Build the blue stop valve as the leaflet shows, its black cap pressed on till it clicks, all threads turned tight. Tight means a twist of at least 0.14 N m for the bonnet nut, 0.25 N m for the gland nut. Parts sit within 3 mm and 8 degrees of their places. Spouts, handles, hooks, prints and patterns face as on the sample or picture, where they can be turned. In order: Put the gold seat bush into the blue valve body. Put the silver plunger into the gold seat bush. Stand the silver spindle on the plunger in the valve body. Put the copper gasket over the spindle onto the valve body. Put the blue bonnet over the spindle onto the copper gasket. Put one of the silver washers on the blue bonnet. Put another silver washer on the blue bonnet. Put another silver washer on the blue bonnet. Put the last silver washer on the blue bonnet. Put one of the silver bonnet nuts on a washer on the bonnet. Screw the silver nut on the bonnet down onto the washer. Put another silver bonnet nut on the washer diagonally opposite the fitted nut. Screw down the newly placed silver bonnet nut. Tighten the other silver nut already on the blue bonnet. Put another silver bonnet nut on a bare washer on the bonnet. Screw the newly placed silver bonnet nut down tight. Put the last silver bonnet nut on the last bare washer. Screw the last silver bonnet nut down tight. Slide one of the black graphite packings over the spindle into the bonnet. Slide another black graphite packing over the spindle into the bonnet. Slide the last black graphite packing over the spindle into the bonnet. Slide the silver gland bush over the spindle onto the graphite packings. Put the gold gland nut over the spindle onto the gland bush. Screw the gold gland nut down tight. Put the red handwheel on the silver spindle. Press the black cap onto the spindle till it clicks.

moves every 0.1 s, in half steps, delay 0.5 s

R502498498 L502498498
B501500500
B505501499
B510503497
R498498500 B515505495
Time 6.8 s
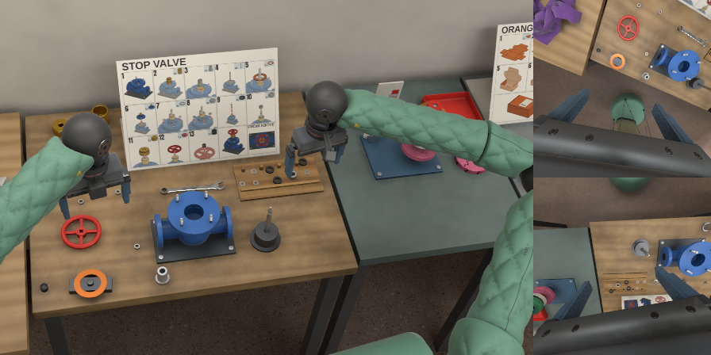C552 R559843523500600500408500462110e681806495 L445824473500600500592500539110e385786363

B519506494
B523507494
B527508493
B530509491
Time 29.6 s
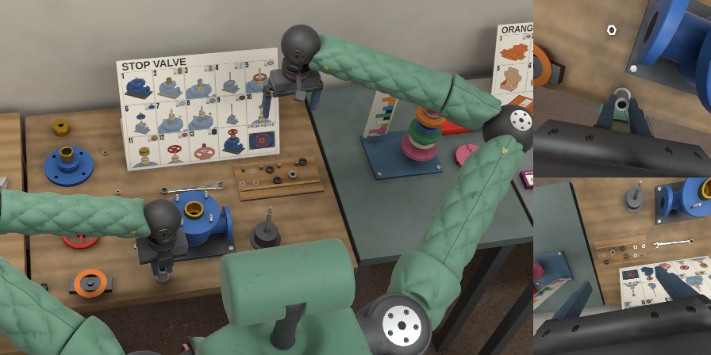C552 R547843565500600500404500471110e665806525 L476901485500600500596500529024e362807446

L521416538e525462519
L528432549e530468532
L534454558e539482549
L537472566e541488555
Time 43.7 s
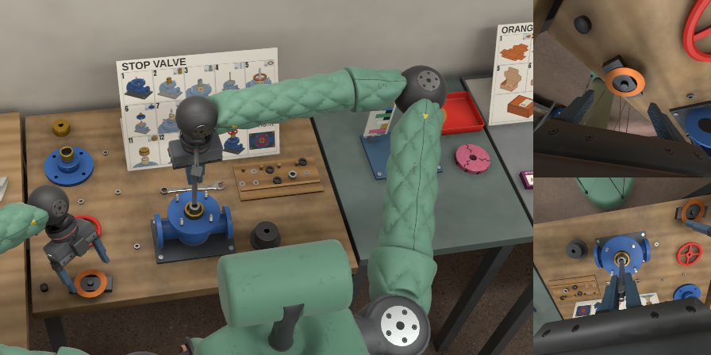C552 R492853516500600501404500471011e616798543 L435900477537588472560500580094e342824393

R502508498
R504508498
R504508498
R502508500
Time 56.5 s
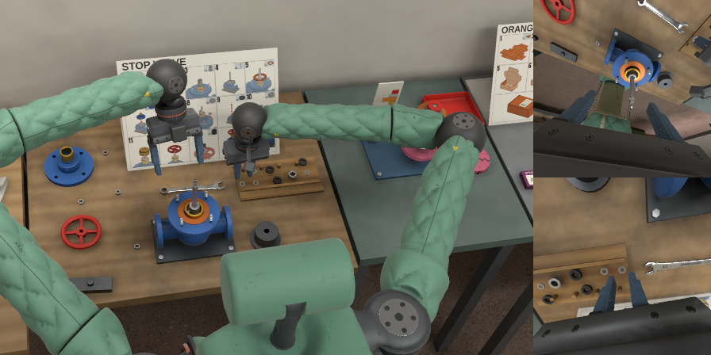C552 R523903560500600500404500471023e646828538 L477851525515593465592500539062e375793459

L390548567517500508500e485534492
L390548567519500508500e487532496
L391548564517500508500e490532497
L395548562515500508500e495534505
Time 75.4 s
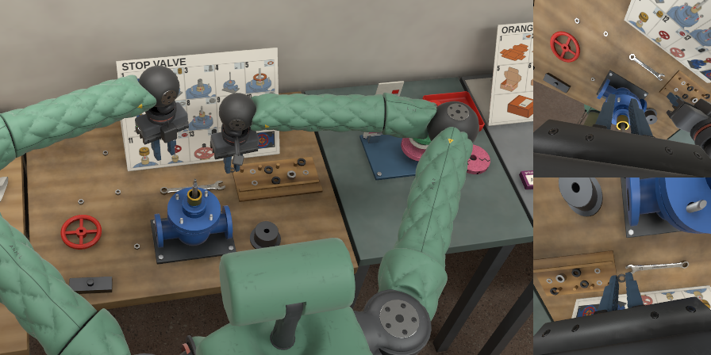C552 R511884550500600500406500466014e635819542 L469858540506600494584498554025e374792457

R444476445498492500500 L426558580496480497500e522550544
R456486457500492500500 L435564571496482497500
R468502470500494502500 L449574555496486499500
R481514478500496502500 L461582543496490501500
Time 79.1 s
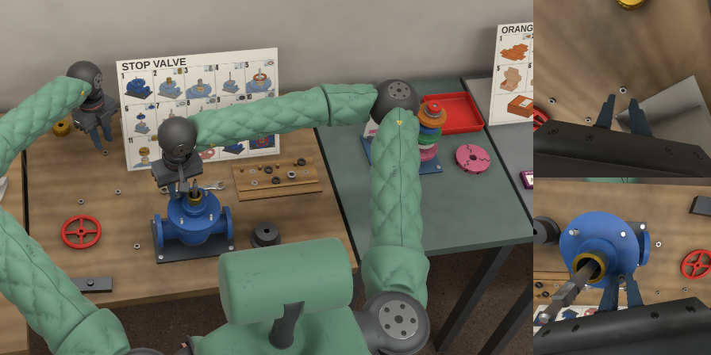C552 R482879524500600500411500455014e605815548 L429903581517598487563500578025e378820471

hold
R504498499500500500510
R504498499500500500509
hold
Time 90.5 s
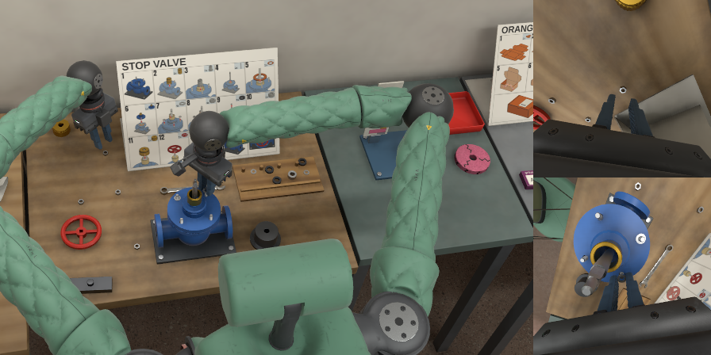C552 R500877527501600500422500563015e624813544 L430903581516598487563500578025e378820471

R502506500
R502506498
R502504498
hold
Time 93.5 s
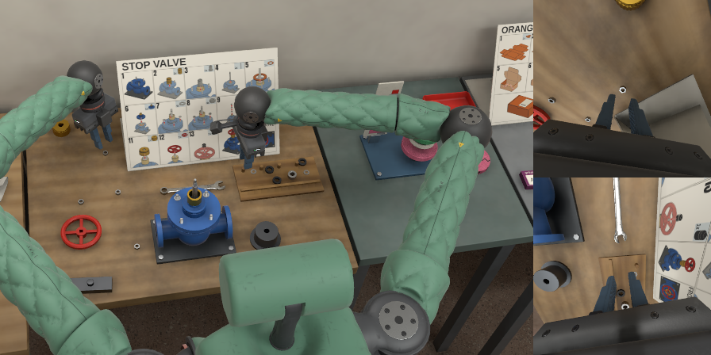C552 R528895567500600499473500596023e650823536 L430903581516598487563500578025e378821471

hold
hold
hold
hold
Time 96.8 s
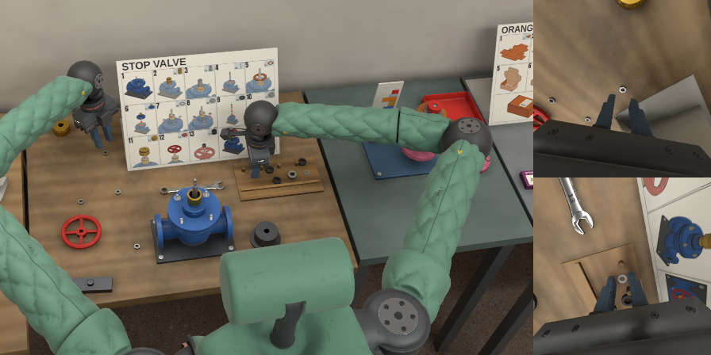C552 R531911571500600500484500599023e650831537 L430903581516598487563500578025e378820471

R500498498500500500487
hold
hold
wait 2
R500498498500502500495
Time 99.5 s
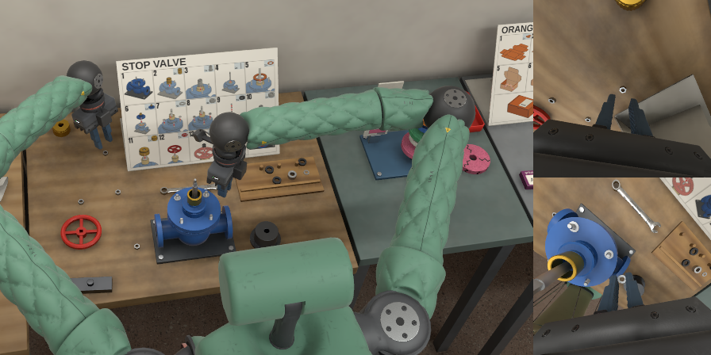C552 R507872519500600501549499587014e632808541 L430903581516598487563500578025e378820471

R501520494
R504512499
hold
hold
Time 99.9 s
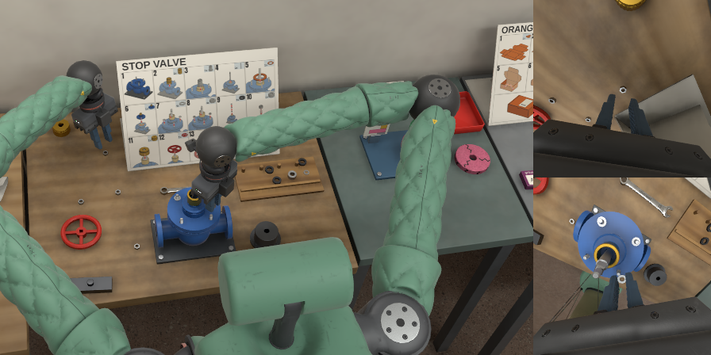C552 R503872510501600500562499579014e623804543 L430903581517598487563500578025e378820471

hold
hold
hold
hold
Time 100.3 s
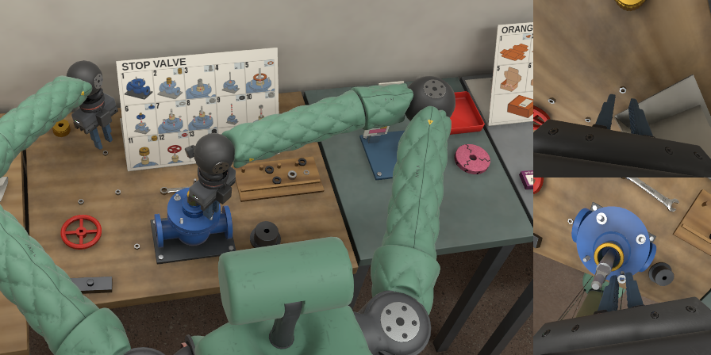C552 R503875510500600500563500578014e623806543 L430903581516598487563500578025e378820471

R504498498
hold
hold
R502498500
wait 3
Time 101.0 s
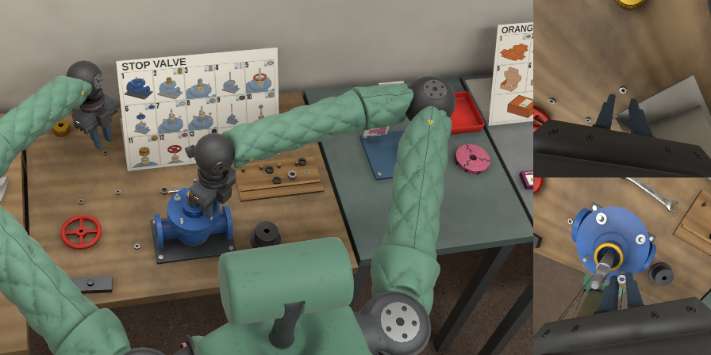C552 R503875510500600500563500578014e623806543 L430903581517598487563500578025e378820471

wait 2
R502500498
R502502498
R502506498
R500508498
R500508498
R502508498
R502508498
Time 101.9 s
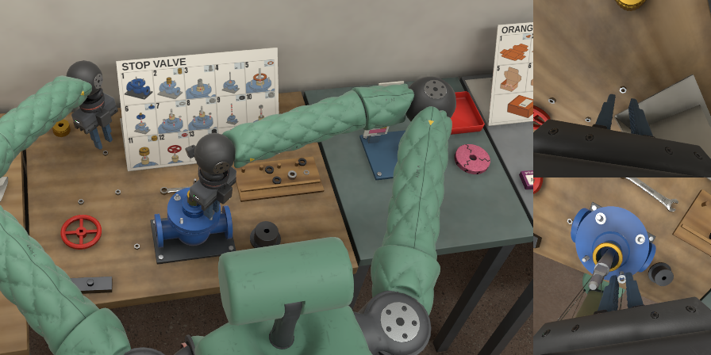C552 R503875510500600500563500578014e623807543 L430903581517598487563500578025e378820471

R502508500
R502508500
R502508500
R502508498
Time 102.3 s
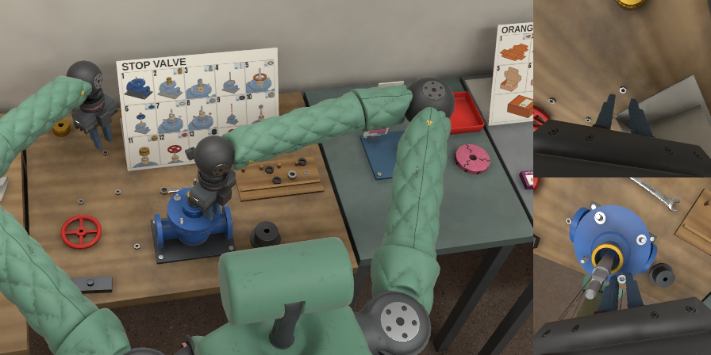C552 R503877510500600500563500578014e623808544 L430903581517598487563500578025e378820471

R502508498
R502506498
hold
hold
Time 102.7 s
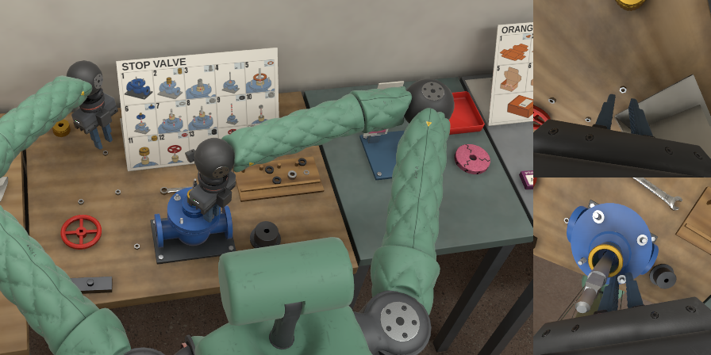C552 R503880510500600500563500578014e623809544 L430903581516598487563500578025e378820471

R502498498
hold
hold
hold
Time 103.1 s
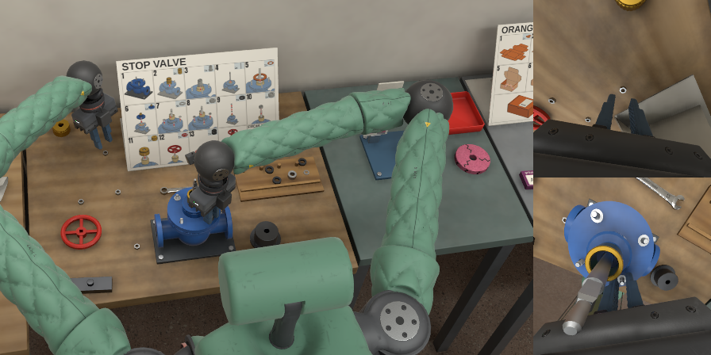C552 R503881510500600500563500578014e623810544 L430903581517598487563500578025e378820471

R502498498500500500510
R502498498500500500509
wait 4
R502484500
R502470502500502502500
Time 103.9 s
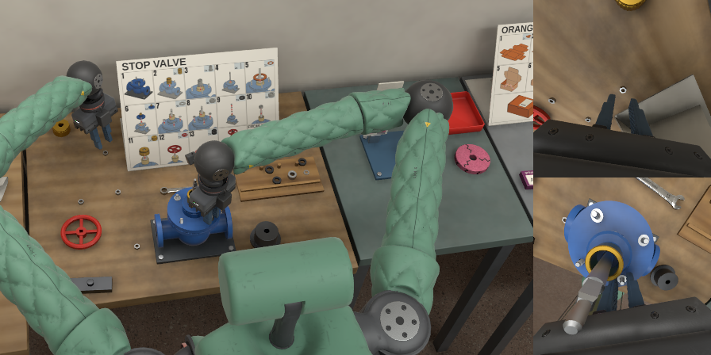C552 R503881510500600500563500578023e623810544 L430903581517598487563500578025e378820471

R511460509502506502500
R522462517500512500500
R539476533500516500500
R552496546500520500500
R568512562500520500500e578520478
R578518573500520500500e587526473
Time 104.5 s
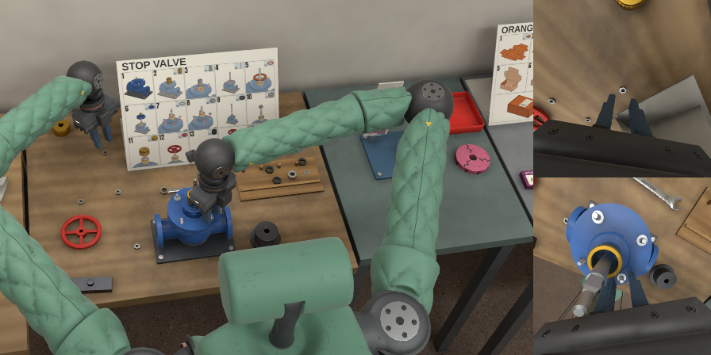C552 R504876511500600500564500577023e624808543 L429903581517598487563500578025e378820471

R585524580500522500500e591530468
R589532583500526500500e588534464
R592534587502528500500
R594534587502530500500
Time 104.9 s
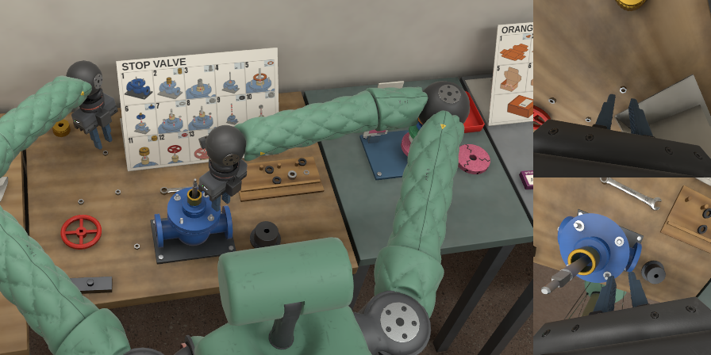C552 R512874518500600500573500569023e637809540 L430903581517598487563500578025e378820471

R590530585502530500500
R588530586500528500500e558526466
R587532584500524498500e550522469
R583534578502522498500e539524475
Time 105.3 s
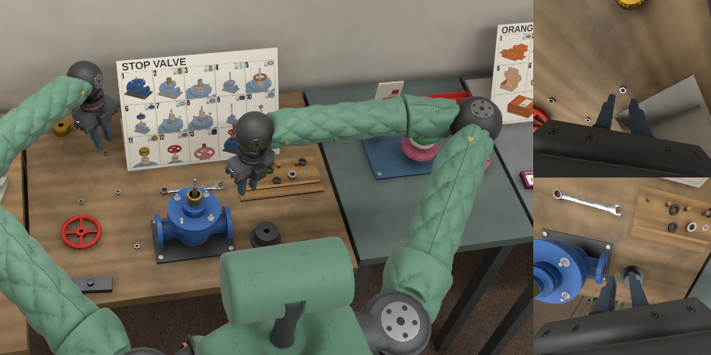C552 R531881538500600500584501553023e657814532 L430903581516598487563500578025e378820471

R576534573502522500500e533524478
R569534566502522500500
R553532550500520500500
R539534537500518500500
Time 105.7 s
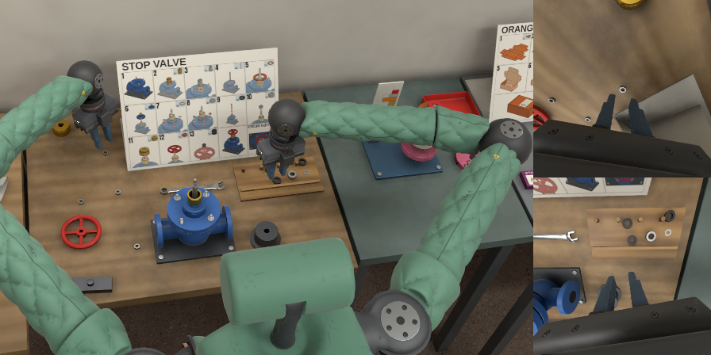C552 R548888554499600500593501537023e672819523 L430903581516598487563500578025e378820471

R521532520502512500500
R509530509
R500518500
hold
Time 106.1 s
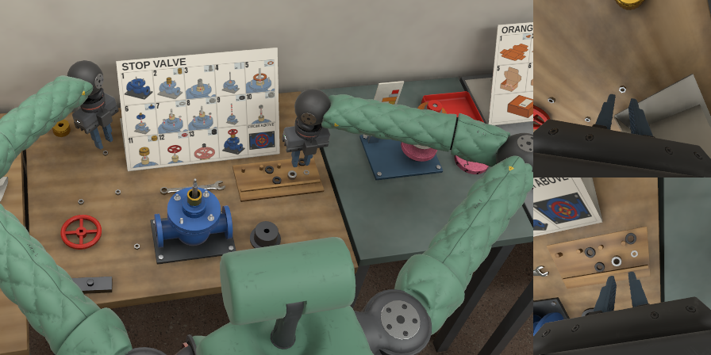C552 R563895569500600500597500523023e679824518 L430903581516598487563500578025e378820471

hold
hold
hold
hold
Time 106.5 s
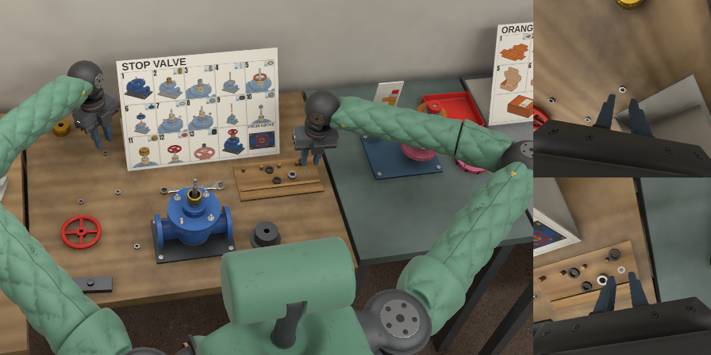C552 R568903573499600500599501515023e680827517 L430903581516598487563500578025e378820471

R496496497
hold
hold
hold
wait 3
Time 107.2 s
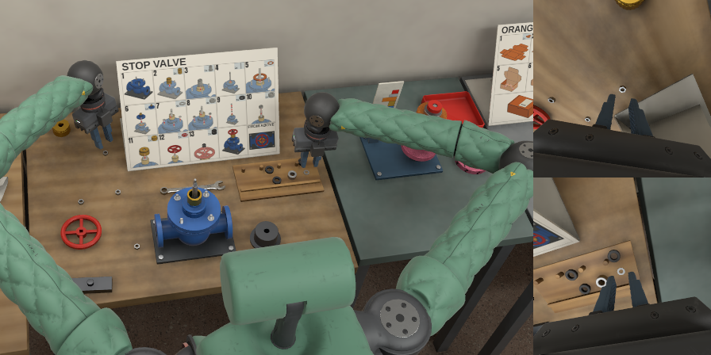C552 R567903573499600500599500516023e680827518 L430903581516598487563500578025e378820471

R498504498
R498514498
R499526496
R499532496e482510514
R499528496
R498518496
R500506498
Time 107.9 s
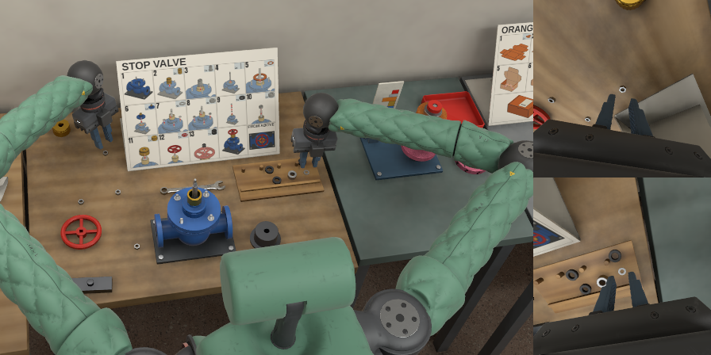C552 R567905573500600500599500516023e680827518 L430903581516598487563500578025e378820471

hold
hold
hold
hold
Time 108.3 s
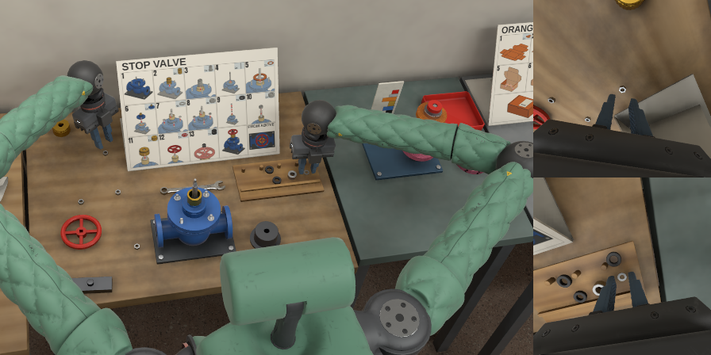C552 R567910573500600500599500516023e679828518 L430903581516598487563500578025e378820471

R498500498
hold
R498502496
R500500498
R500496498
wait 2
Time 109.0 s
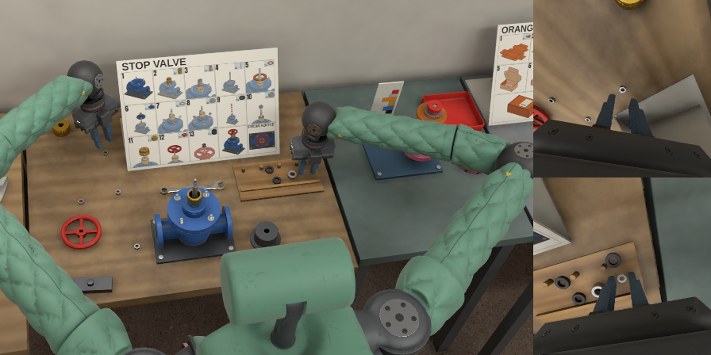C552 R567911573499600500599500516023e679829518 L430903581516598487563500578025e378820471

hold
hold
hold
R499498496500500498487
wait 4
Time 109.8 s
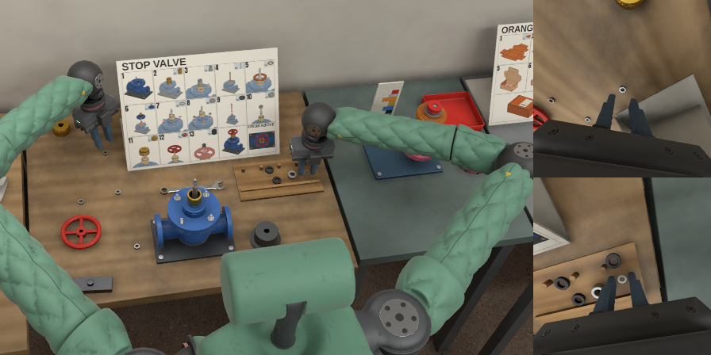C552 R567911573500600500599500516023e679829518 L430903581516598487563500578025e378820471

R500498498500500500494
R500498498500500500504
hold
R498498498
R496490497500502500500
R493474495
R484456486500506500500
R473444475500512500500
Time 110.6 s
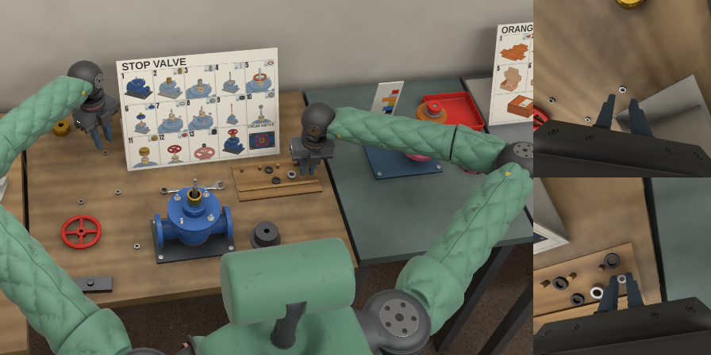C552 R567911573500600500599500516015e679829519 L430903581516598487563500578025e378820471

R455436461500518500500
R442432453500518500500
R428426443500518500500e450470535
R421422434500518500500e442464538
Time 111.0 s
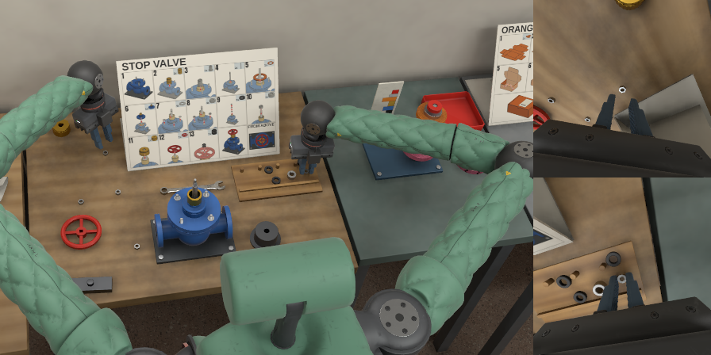C552 R565906571500600500599500512015e679828519 L430903581516598487563500578025e378820471

R414420428500520500500e435462541
R410418425500524500500e429460541
R408414425498526500500e421456542
R407416423498526500500e417456541
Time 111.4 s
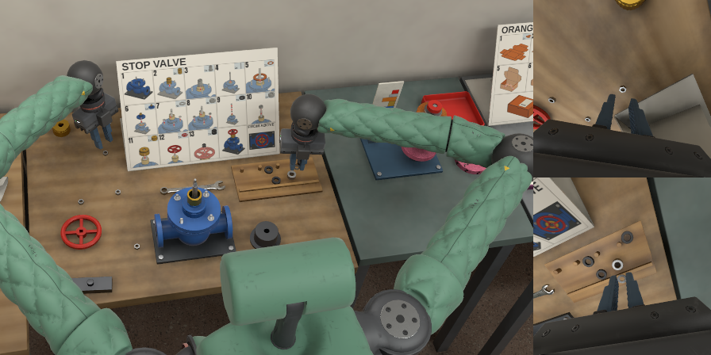C552 R555894563500600500600500501015e674823522 L430903581516598487563500578025e378820471

R407414423500528500500e410452540
R410418425500528500500e408448534
R408416425500526500500e403444531
R410418425498526500500e400442525
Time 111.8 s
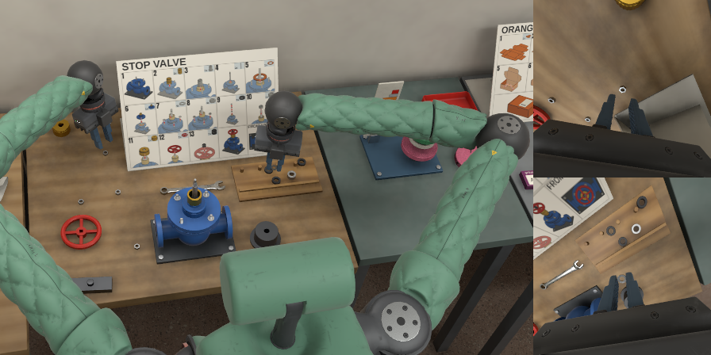C552 R537878548500600500599500485015e661813529 L430903581516598487563500578025e378820471

R410418427498526500500
R414422428500526500500
R419432432500526500500
R425448437500526502500
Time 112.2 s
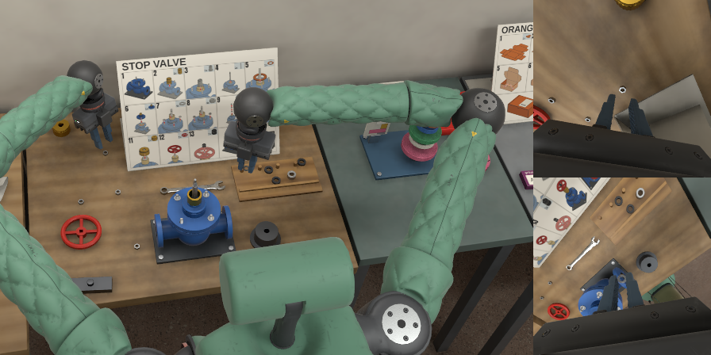C552 R518861533500600501594500466015e644801535 L430903581516598487563500578025e378820471

R437476446500524502500
R445502453500518502500
R459532463500512500500
R470558474
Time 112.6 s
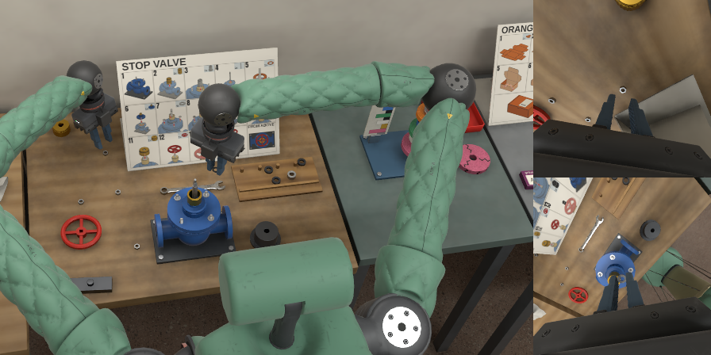C552 R498844517501600500585499447015e623787538 L430903581517598487563500578025e378820471

R484578482e468540520
R495590491e480548521
R499592494500500502500e484552520
R502584498
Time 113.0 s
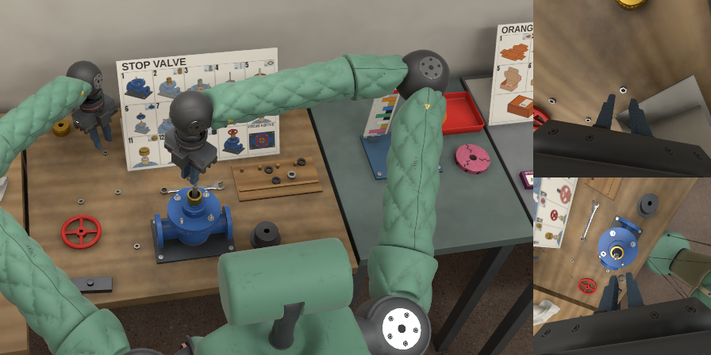C552 R488845508501600500578500437015e609783539 L429903581517598487563500578025e378820471

R502568498
R504546498
R502526500
R502510500
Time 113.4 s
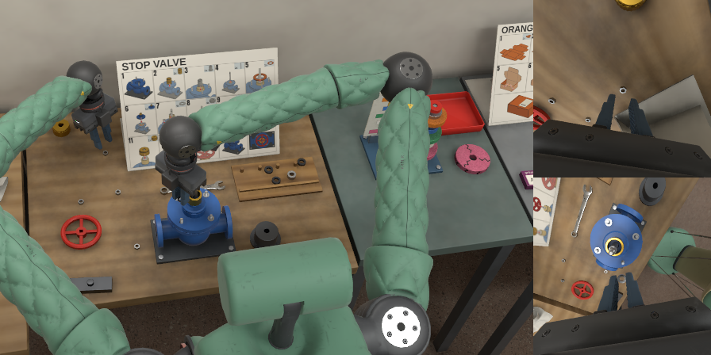C552 R485863506501600500578500437015e604790542 L430903581517598487563500578025e378820471

hold
hold
hold
hold
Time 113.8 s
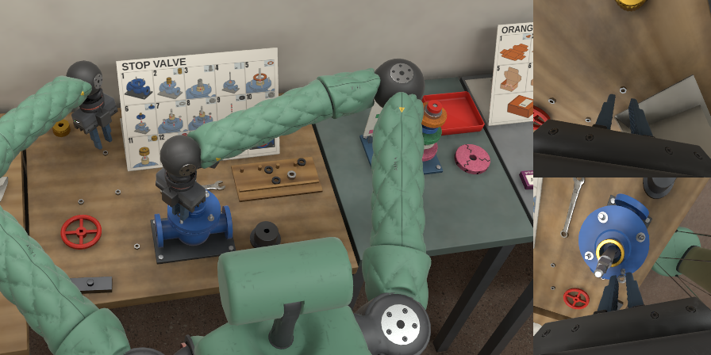C552 R485875506500600500578500437015e602796544 L429903581517598487563500578025e378820471

R504496499
R506496499
hold
hold
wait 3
